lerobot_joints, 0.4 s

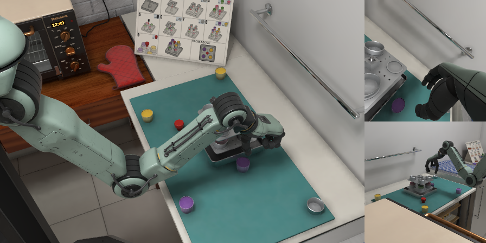R joints -3 23 108 9 -96 -11, 663 80 945, -1 0 -100, 95 31 -1, 54, tips 19 19 148, 31 93 150, 8 93 150, -13 48 79. Torso joints 623. Camera 385 -657 1866, 5 69 -72, 99 -13 -6
{"j1.pos": -2.8, "j2.pos": 23.0, "j3.pos": 108.5, "j4.pos": 9.4, "j5.pos": -96.1, "j6.pos": -11.5, "grip.pos": 47, "thumb_x.pos": 19.4, "thumb_y.pos": 19.2, "thumb_z.pos": 148.4, "index_x.pos": 31.1, "index_y.pos": 92.5, "index_z.pos": 150.1, "middle_x.pos": 7.9, "middle_y.pos": 93.0, "middle_z.pos": 149.7, "ring_x.pos": -13.3, "ring_y.pos": 48.2, "ring_z.pos": 79.2, "t1.pos": 623.2}

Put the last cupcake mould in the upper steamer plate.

{"j1.pos": 5.0, "j2.pos": 28.7, "j3.pos": 93.5, "j4.pos": 14.4, "j5.pos": -88.0, "j6.pos": -20.9, "grip.pos": 47, "thumb_x.pos": 19.2, "thumb_y.pos": 19.3, "thumb_z.pos": 148.4, "index_x.pos": 31.1, "index_y.pos": 92.3, "index_z.pos": 150.1, "middle_x.pos": 7.9, "middle_y.pos": 93.0, "middle_z.pos": 149.7, "ring_x.pos": -13.3, "ring_y.pos": 48.1, "ring_z.pos": 79.3, "t1.pos": 623.2}
